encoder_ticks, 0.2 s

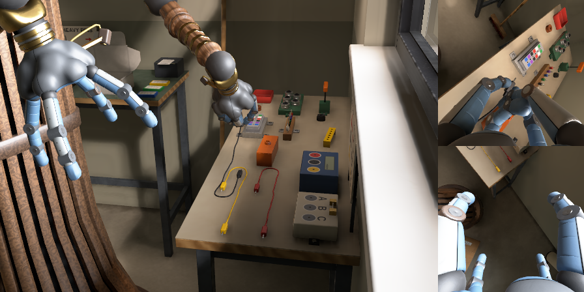R joints -15 -10 21 137 18 -110 65, 478 -225 1179, 27 21 -94, 49 -87 -5, 195, tips 0 -110 179, 109 0 179, 0 109 179, -109 0 179. L joints -75 -39 44 104 0 -103 -26, 349 483 948, -14 59 -79, -49 65 58, 0, tips 0 -21 144, 14 2 180, 0 23 111, -13 1 179. Torso joints 699. Camera 1108 -756 1507, -52 75 -40, 83 55 -4
1872,1932,2289,3601,2258,791,2791,195,0,-110,179,109,0,179,0,109,179,-109,0,179,1193,1605,2553,3231,2050,881,1749,0,0,-21,144,14,2,180,0,23,111,-13,1,179,699

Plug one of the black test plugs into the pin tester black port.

1872,1933,2289,3599,2257,791,2790,195,0,-110,179,109,0,179,0,109,179,-109,0,179,1249,1624,2566,3281,2027,934,1841,0,0,-34,122,2,2,173,0,26,113,0,1,172,699
